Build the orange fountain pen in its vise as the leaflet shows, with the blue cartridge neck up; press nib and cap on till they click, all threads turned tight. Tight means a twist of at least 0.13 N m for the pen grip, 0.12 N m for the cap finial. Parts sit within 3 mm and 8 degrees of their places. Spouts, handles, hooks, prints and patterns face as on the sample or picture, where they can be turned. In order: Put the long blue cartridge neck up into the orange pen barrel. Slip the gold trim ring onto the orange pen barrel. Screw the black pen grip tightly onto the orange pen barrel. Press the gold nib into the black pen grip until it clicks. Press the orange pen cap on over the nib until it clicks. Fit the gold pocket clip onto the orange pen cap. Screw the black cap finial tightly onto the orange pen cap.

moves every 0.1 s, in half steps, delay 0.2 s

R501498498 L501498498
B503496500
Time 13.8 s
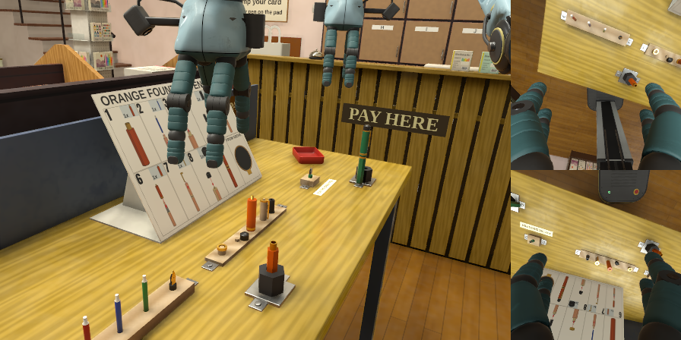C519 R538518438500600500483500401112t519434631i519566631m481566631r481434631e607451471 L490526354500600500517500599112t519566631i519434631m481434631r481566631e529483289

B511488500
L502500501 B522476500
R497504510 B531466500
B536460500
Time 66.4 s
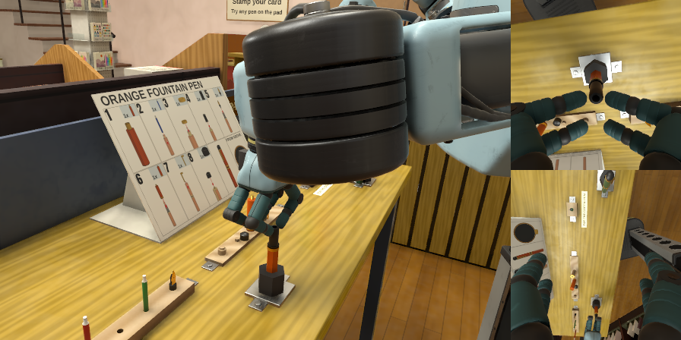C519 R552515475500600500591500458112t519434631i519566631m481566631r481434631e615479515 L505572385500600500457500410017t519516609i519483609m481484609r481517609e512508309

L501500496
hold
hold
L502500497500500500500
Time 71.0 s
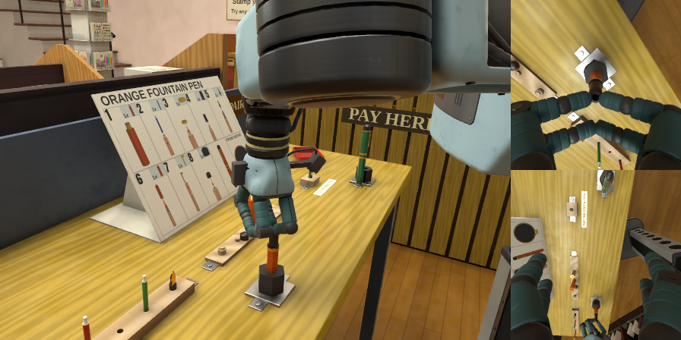C519 R552515475500600500591500458112t519434631i519566631m481566631r481434631e615479515 L505572382500600500529500404006t519510608i519488608m481494608r481506608e512497308

hold
hold
hold
L501502498500498500500m500502499
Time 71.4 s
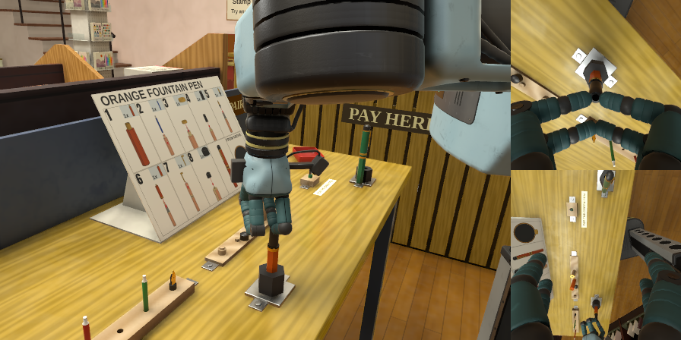C519 R552515475500600500591500458112t519434631i519566631m481566631r481434631e615479515 L505572382500600500519500402006t519511608i519488608m481494608r481506608e511496309

L502502497500494500500t500499500i500501500m500501500r500499500
L501502496500490500500t500501500i500499500m500499500r500501500
L502502494502478501500t500503500i500496500m500497500r500503500
L506502489502442501500t500506500i500494500m500495499r500505499
L510502485502402501500t500507501i500494501m500492500r500509500
L514500483500372500500t500505501m500493500
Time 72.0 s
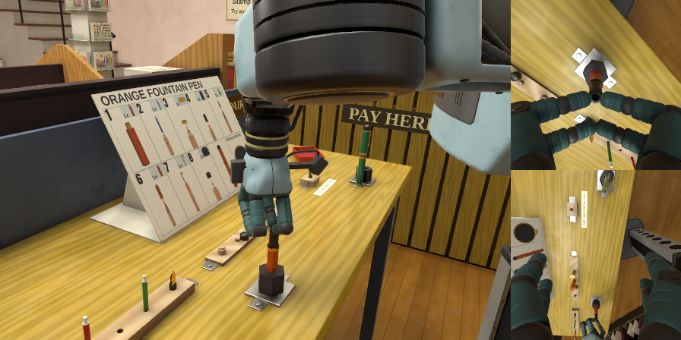C519 R552515476500600500591500458112t519434631i519566631m481566631r481434631e615479515 L505573382500600500527500404010t519513608i519487608m481492609r481508609e512497308

L518500484500360500500t500501501i500500501m500494501
L520498485500356500500e507504488
L523498490500356500500e505502491
L525498494500354500500t500499500e502502494
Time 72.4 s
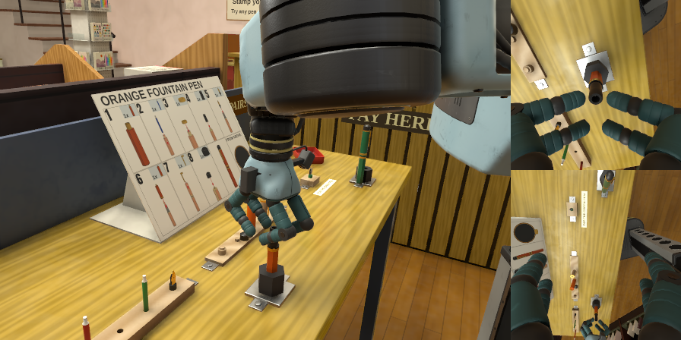C519 R552515475500600500591500458112t519434631i519566631m481566631r481434631e615479515 L507573379500600500582500443019t519518609i519482609m481485609r481516609e513498305

L524500499500354500500e500506500
L523500503500354500500
L522500508500354500500
L520500513500354500500
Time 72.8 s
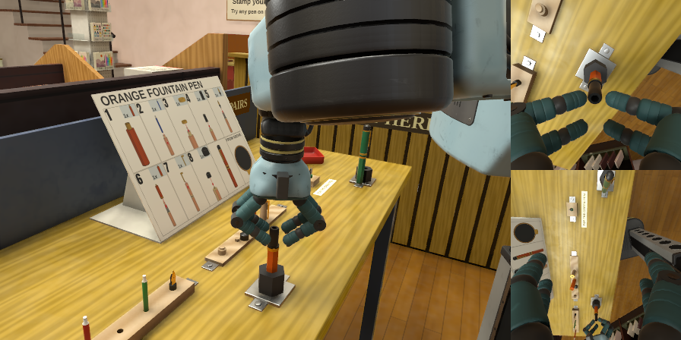C519 R552515475500600500591500458112t519434631i519566631m481566631r481434631e615479515 L510573379500600500599500512017t519517609i519483609m481483609r481516609e513499305

L517500517500354500500
L512500520500356500500e491510518
L509500520500356500500e491510521
L504500521500354500500e491510521
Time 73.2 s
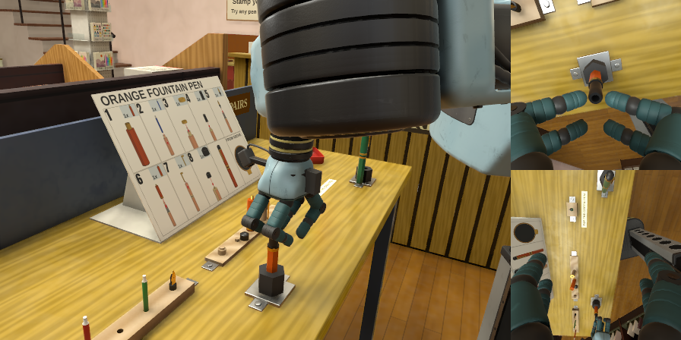C519 R552515475500600500591500458112t519434631i519566631m481566631r481434631e615479515 L514573381500600500549500587017t519517609i519483609m481483609r481516609e512501307

L499498520502354501500e493514518
L494498521502354501500e493512518
L491500518500354500500e493512518
L486500514500354500500e495510516
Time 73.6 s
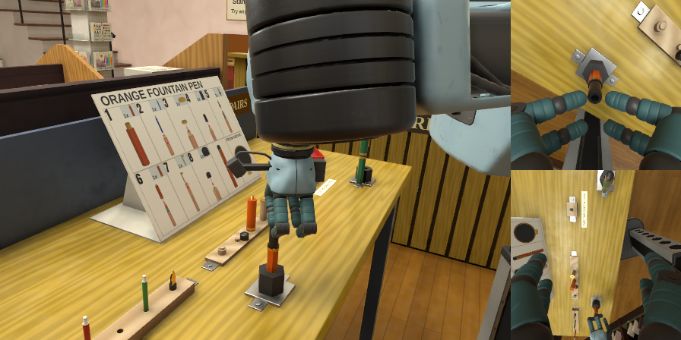C519 R552515476500600500591500458112t519434631i519566631m481566631r481434631e615479515 L514573385500600500469500595017t519517609i519483609m481483609r481516609e511503310

L483500512500354500500
L479500507500356500500
L479500504500356500500
L480500497502354501500
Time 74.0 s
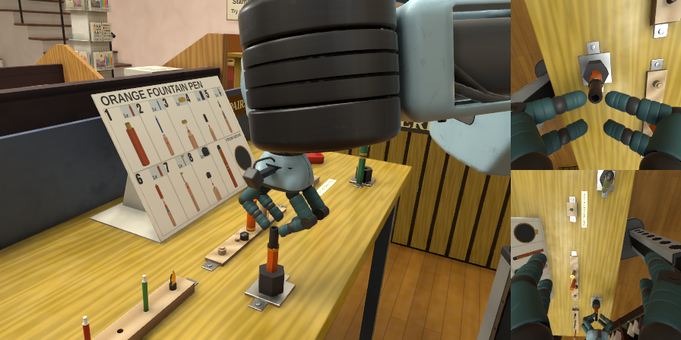C519 R552515476500600500591500458112t519434631i519566631m481566631r481434631e615479515 L511573388500600500409500541017t519517609i519483609m481483609r481516609e510505312

L481500492499354502500
L482498488499354502500e503506493
L484498485500356500500e506504487
L487498482502356501500
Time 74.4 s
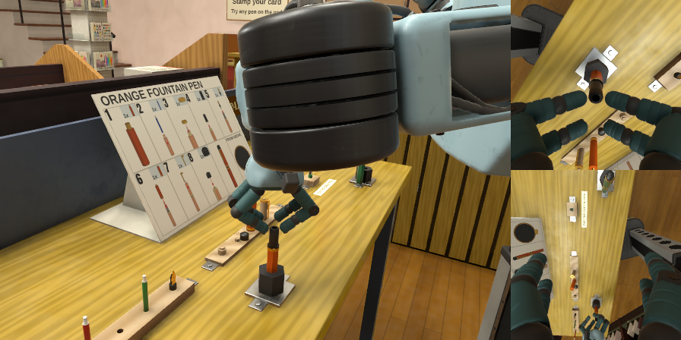C519 R552515475500600500591500458112t519434631i519566631m481566631r481434631e615479515 L508573387500600500408500460017t519517609i519483609m481483609r481516609e511507312

L489500478502362501500
L495500483500400500500
hold
L501500496500480500500
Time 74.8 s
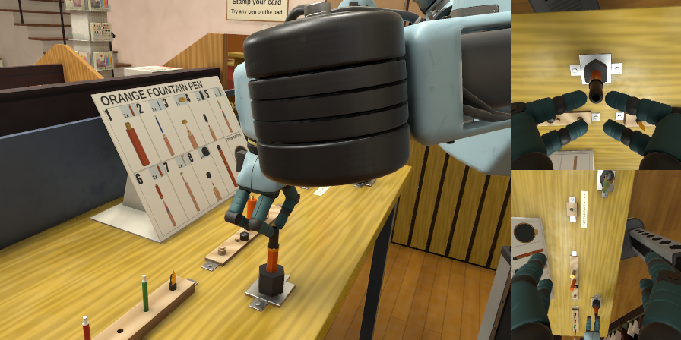C519 R552515475500600500591500458112t519434631i519566631m481566631r481434631e615479515 L505573385500600500465500406017t519517609i519483609m481483609r481516609e512509309

hold
hold
L501498498
hold
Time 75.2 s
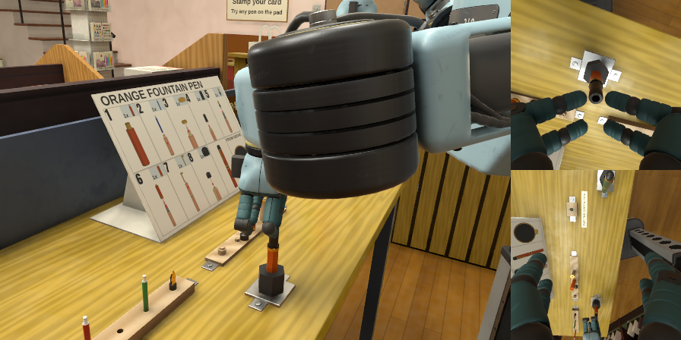C519 R552515475500600500591500458112t519434631i519566631m481566631r481434631e615479515 L505573384500600500479500402017t519517609i519483609m481483609r481516609e512509308

hold
L501498498
hold
L501498498
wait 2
Lt500495500i500505500m500505500r500495500
hold
Lt500495500i500505500m500505500r500495500
Lt500499500i500501500m500505500r500495500
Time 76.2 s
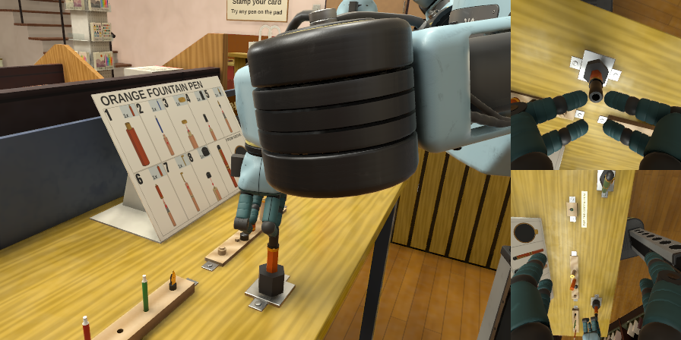C519 R552515475500600500591500458112t519434631i519566631m481566631r481434631e615479515 L505572384500600500479500402011t519513609i519486609m481486609r481514609e512509308

Lt500501500m500505500r500495500
Li500500499m500505500r500495500
Lm500505500r500495500
Lt500497498i500505497m500503497r500497497
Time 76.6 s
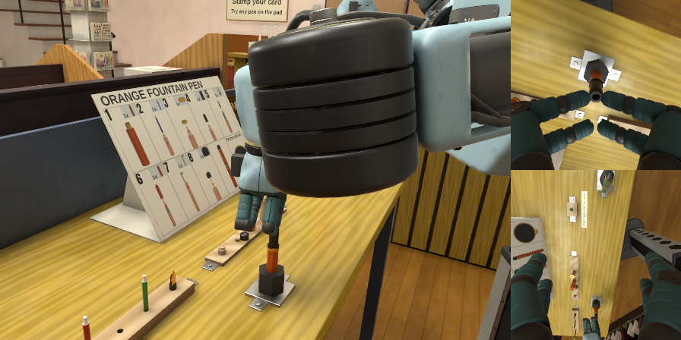C519 R552515475500600500591500458112t519434631i519566631m481566631r481434631e615479515 L505572384500600500479500402010t519513609i519487610m481492609r481508609e512509308

Lt500491494i500514490m500511490r500489490
Lt500486488i500521481m500517481r500482481
L503498502500524500500t500486488i500521480m500518480r500482480
L505500509500570500500t500487490i500519483m500517483r500483483
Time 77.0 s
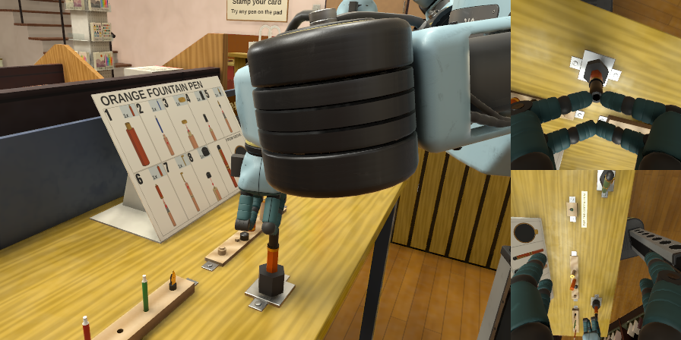C519 R552515475500600500591500458112t519434631i519566631m481566631r481434631e615479515 L505572384500600500479500402004t519511607i519490607m481495607r481505607e512509308

L509502515500612500500t500487489i500519482m500517483r500483483
L515502517500638500500t500486489i500520482m500518483e491490518
L519502515500646500500e491486518
L522502510500648500500e493486512
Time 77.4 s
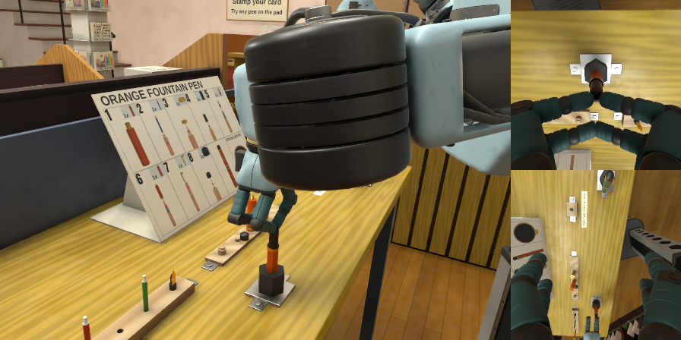C519 R552515476500600500591500458112t519434631i519566631m481566631r481434631e615479515 L506572386500600500435500424004t519511607i519490607m481495606r481504606e511508311

L523502506500650500500e495488506
L526502500500650500500e498492503
L527502496500650500500e499490502
L525502492501650498500e501490496
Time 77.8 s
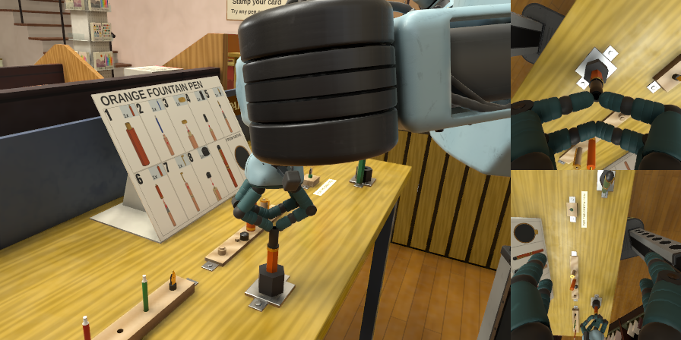C519 R552515476500600500591500458112t519434631i519566631m481566631r481434631e615479515 L510572388500600499400500499004t519510607i519490608m481495606r481505606e510506313

L521502486501650498500e503486487
L519502482501650498500
L515502478500650500500
L512502476500650500500
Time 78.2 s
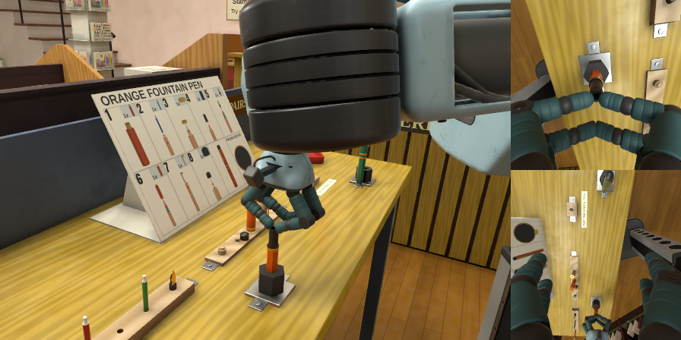C519 R552515475500600500591500458112t519434631i519566631m481566631r481434631e615479515 L513572386500600500434500575004t519510607i519490608m481495606r481505606e510504311

L506502474500650500500
L502502476501648498500
L496502476501648498500e509486479
L490502477501650498500e508480481
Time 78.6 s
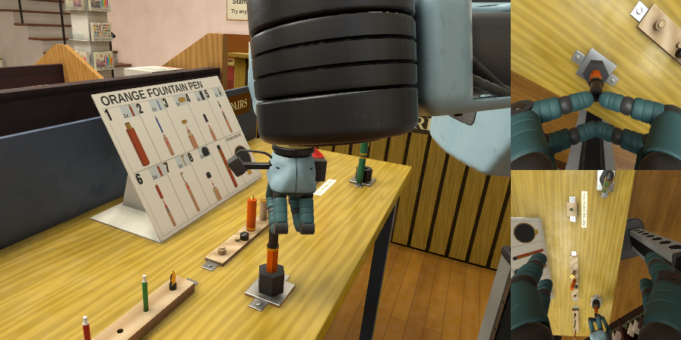C519 R552515475500600500591500458112t519434631i519566631m481566631r481434631e615479515 L514572383500600499513501599004t519510607i519490608m481495606r481505606e512502308

L489502481500632500500e507484485
L491502485500602500500
L492502491500572500500
L493502492498556499500
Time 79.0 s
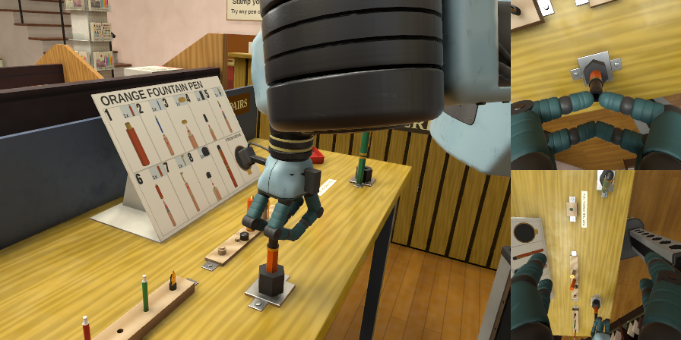C519 R552515475500600500591500458112t519434631i519566631m481566631r481434631e615479515 L513572380500600500578500563004t519510607i519490608m481495606r481505606e513500305

L494502495498550499500
L494502495500548500500
L495502496500548500500
L495502496500548500500
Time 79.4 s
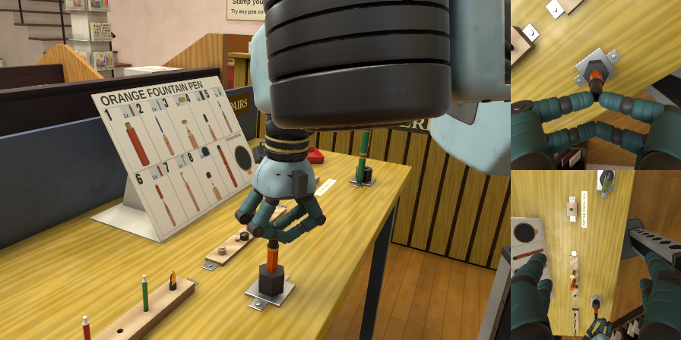C519 R552515475500600500591500458112t519434631i519566631m481566631r481434631e615479515 L511572379500600500593500536004t519510607i519490608m481495606r481505606e513499305

L494502498500548500500
L494502498500546500500
L494502498500546500500
L494502498500548500500
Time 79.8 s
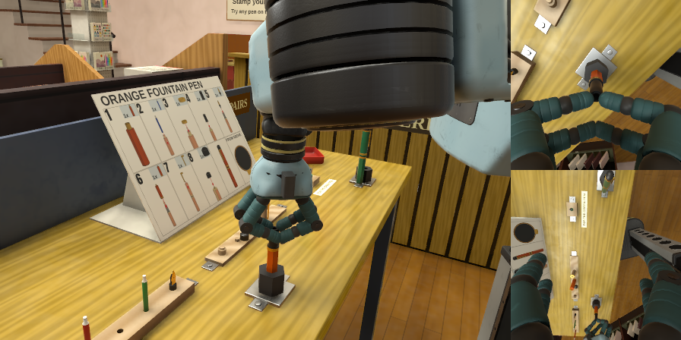C519 R552515475500600500591500458112t519434631i519566631m481566631r481434631e615479515 L510572379500600500600500509004t519510607i519490608m481495606r481505606e513499304

L494502501500548500500
L494502501500548500500
L494502501498542499500
L497502500498532499500
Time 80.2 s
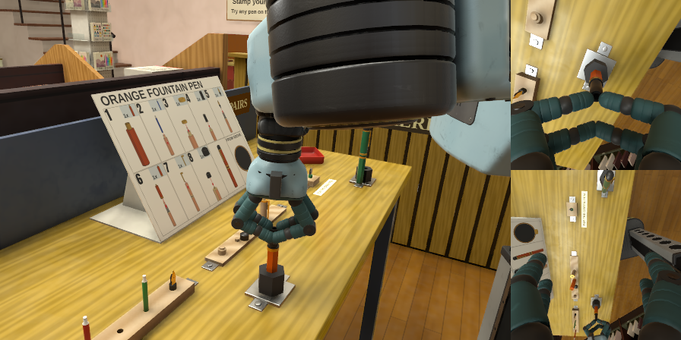C519 R552515475500600500591500458112t519434631i519566631m481566631r481434631e615479515 L509572378500600500598500482004t519510607i519490608m481495606r481505606e513499304

L499502502500524500500
L500502500500518500500
L500502500500518500500e498492506
L501500498500500500500e499502502
